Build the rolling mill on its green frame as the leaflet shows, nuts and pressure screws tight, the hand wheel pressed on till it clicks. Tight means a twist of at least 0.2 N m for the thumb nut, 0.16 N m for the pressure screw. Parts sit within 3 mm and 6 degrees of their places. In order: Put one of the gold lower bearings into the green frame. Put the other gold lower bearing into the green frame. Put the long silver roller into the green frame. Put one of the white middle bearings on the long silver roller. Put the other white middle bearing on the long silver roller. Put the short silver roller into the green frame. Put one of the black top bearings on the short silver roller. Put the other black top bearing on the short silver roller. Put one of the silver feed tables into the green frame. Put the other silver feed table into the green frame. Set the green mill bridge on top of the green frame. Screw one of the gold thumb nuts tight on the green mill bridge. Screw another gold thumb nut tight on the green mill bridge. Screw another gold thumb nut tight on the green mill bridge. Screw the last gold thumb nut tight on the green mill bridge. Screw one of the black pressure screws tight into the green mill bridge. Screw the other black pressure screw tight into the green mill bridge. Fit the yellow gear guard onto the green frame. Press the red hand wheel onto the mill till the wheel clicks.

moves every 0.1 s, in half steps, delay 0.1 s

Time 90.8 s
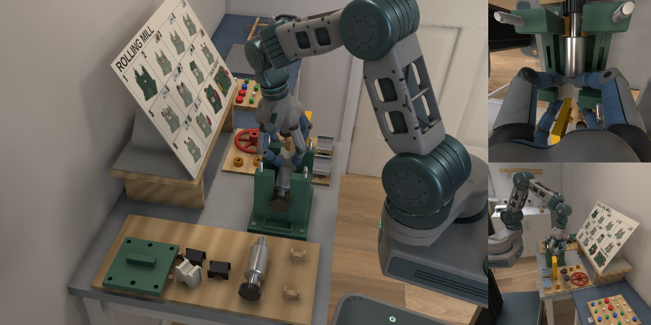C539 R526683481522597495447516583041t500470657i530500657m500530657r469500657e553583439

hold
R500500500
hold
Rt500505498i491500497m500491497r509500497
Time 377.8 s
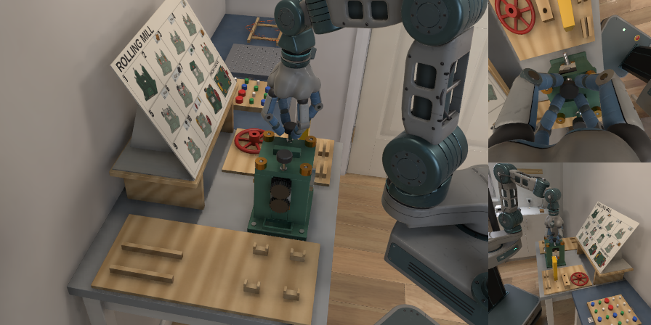C539 R527663481501600500542500409034t500472658i525500657m500525658r474500658e575574433

Rt500505498i495500497m500492497r507500497
R500500500t500507497i490500495m500487495r511500495
Rt500507497i488500494m500487494r512500494
hold
hold
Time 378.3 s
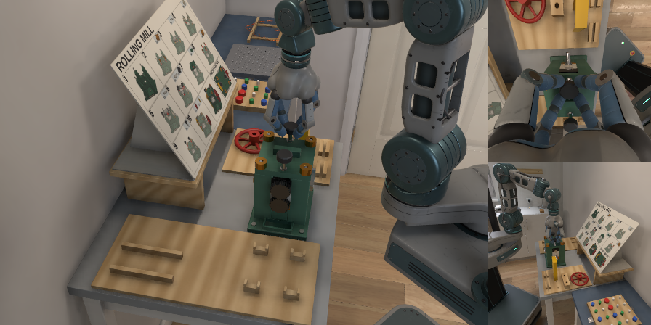C539 R527663481501600500553500415029t500475656i524500657m500523657r476500657e575574434

hold
R501496503
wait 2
R499498502502550501500
R498498504502600501500
R498498504500622500500
R498498504500624500500
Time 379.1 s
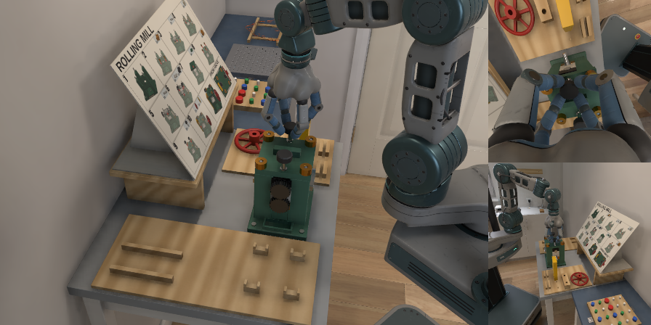C539 R527663481501600501531500405029t500475656i524500657m500523657r476500657e575574433

R500498504500624500500
R500498504500624500500e490504493
R499498506500624500500
R499498506502624501500
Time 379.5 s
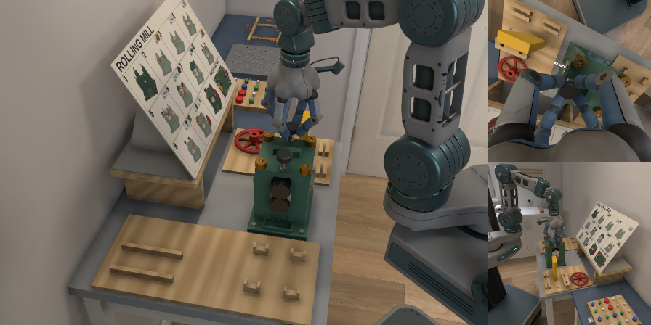C539 R527663481501600499437500422029t500475656i524500657m500523657r476500657e573575433

R501498507500624500500
R502496505500626500500
R502498505500626500500
R502498505500624500500
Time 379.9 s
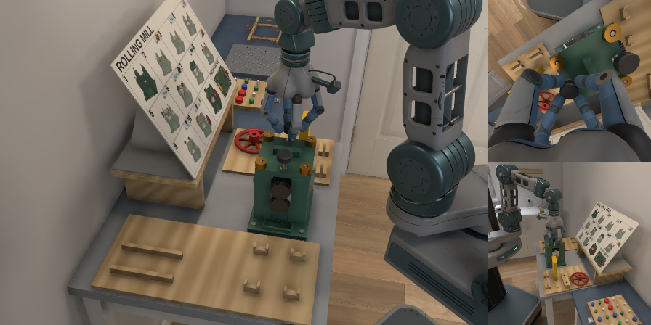C539 R527663482500600499400500501029t500475656i524500657m500523657r476500657e573575432

R502496505500624500500
R502498505500624500500
R503498503500624500500
R503496503500624500500
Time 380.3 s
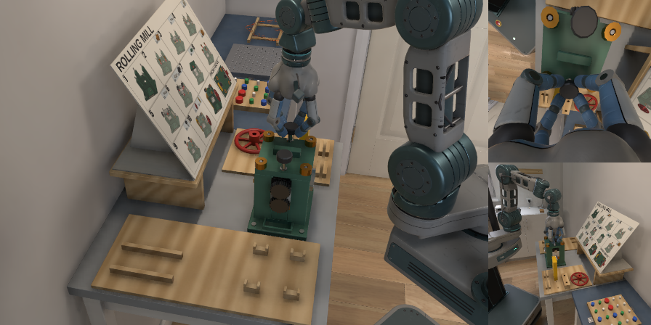C539 R527663482499600499438501579029t500474656i524500657m500522657r476500657e573575432

R503498503501624498500
R504498502501624498500e498506490
R504496502500624500500
R502496501502624501500
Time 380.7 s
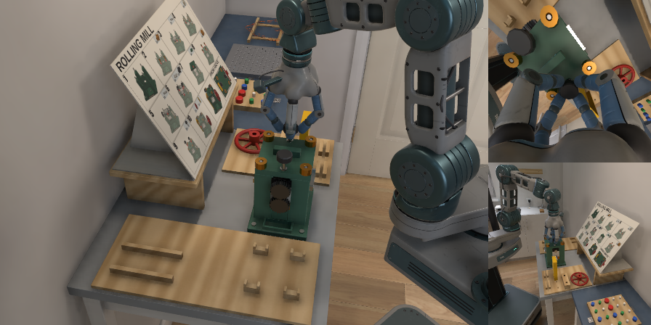C539 R527663482500600499523501597029t500474656i524500657m500522657r476500657e572576430

R502498501502624501500
R502498501500624500500
R502498501500624500500
R500498500500622500500t500504498i492500497m500491496r508500497
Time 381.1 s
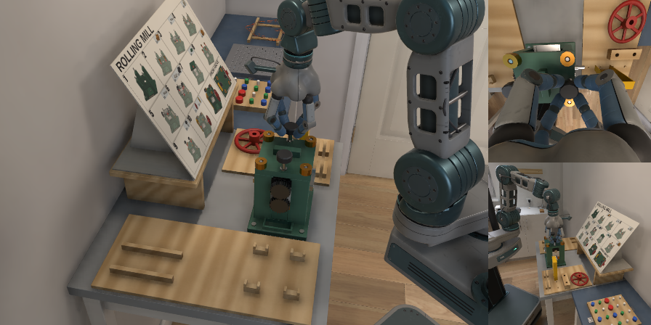C539 R527663482499600500591501542029t500474656i524500657m500522657r476500657e573576429

R500496500500622500500t500501500i497500499m500497499r503500499
R499498502500606500500t500499500i501500500m500501500r499500500
R499498502500524500500t500498500i502500500m500501500r499500500
R501498503500434500500t500499500
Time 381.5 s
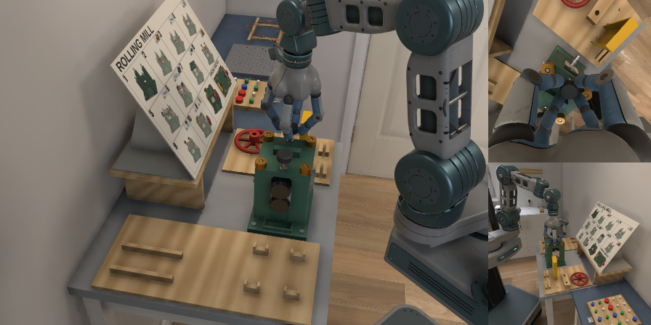C539 R527663482500600500591500459031t500474657i525500657m500524657r475500657e572576429

R501500503500386500500
R502500501500378500500t500501500r501500499e499502497
R502500501500378500500
R502500501500378500500
